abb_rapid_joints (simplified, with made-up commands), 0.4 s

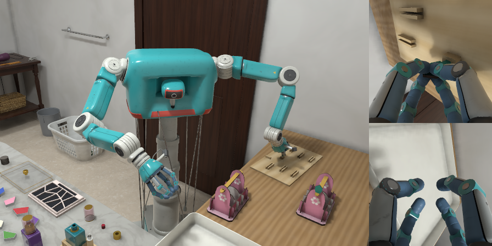R joints 47 31 -31 75 66 -49 43, 654 -134 223, 56 60 -57, 83 -42 38, 27, tips 0 -20 123, 20 0 123, 0 20 123, -20 0 123. L joints 62 76 -118 105 -116 79 42, 225 584 59, -37 63 -68, 85 -6 -52, 2, tips 0 7 121, 8 0 122, 0 -8 122, -8 0 122. Torso joints 545. Base. Camera 1455 -329 853, -87 25 -42, 26 97 4
T_ROB_R: MoveAbsJ [47.4,30.7,-31.4,74.6,65.8,-48.6,42.8], v10, fine, tool0;
T_ROB_R: g_MoveTo 26.7;
T_ROB_R: Set_thumb [0.0,-20.4,122.7];
T_ROB_R: Set_index [19.6,0.0,122.9];
T_ROB_R: Set_middle [0.0,19.7,123.2];
T_ROB_R: Set_ring [-19.6,0.0,122.9];
T_ROB_L: MoveAbsJ [62.2,75.8,-117.6,104.6,-116.4,79.4,41.6], v10, fine, tool0;
T_ROB_L: g_MoveTo 1.7;
T_ROB_L: Set_thumb [0.0,7.1,120.9];
T_ROB_L: Set_index [8.2,0.0,122.2];
T_ROB_L: Set_middle [0.0,-7.9,122.5];
T_ROB_L: Set_ring [-7.6,0.0,122.4];
Set_torso [545.3];
Set_base [0.0,0.0,0.0];

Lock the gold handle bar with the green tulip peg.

T_ROB_R: Set_thumb [0.0,-20.2,122.6];
T_ROB_R: Set_index [19.7,0.0,122.9];
T_ROB_R: Set_middle [0.0,20.2,123.3];
T_ROB_R: Set_ring [-19.5,0.0,122.9];
T_ROB_L: MoveAbsJ [67.4,74.8,-116.0,112.3,-117.1,86.7,42.1], v150, fine, tool0;
T_ROB_L: g_MoveTo 0.0;
T_ROB_L: Set_thumb [0.0,-19.4,97.2];
T_ROB_L: Set_index [-29.4,0.0,81.5];
T_ROB_L: Set_middle [0.0,30.9,80.7];
T_ROB_L: Set_ring [31.5,0.0,79.9];
Set_base [0.3,0.0,0.0];
